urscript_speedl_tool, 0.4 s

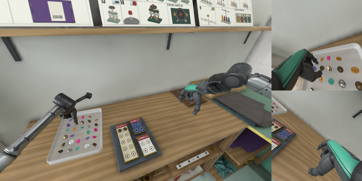R 241 321 372, 1 100 0, -36 0 93, 49, tips 15 3 125, 15 91 125, 6 43 74, -10 40 66, -22 39 60. L -346 475 422, 0 100 -1, 70 -1 -71, 13, tips 16 -27 124, 15 -66 125, 6 -43 74, -10 -40 66, -22 -39 60. Base. Head -6 26. Camera 521, 1 54 84, 100 -1 0

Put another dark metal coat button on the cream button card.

speedl(in_tool([0.000, 0.000, 0.000, 0.00, 0.00, 0.00]), a=5) # right
rq_move(123) # right
set_thumb([0.000, 0.000, 0.000]) # right
set_index([0.000, 0.000, 0.000]) # right
set_middle([0.000, 0.000, 0.000]) # right
set_ring([0.000, 0.000, 0.000]) # right
set_little([0.000, 0.000, 0.000]) # right
speedl(in_tool([0.000, -0.003, 0.036, 0.01, 0.02, 0.02]), a=5) # left
rq_move(221) # left
set_thumb([0.000, 0.000, 0.000]) # left
set_index([0.000, 0.000, 0.000]) # left
set_middle([0.000, 0.000, 0.000]) # left
set_ring([0.000, 0.000, 0.000]) # left
set_little([0.000, 0.000, 0.000]) # left
set_base([0.000, 0.000, 0.000])
set_head([0.00, 0.00])
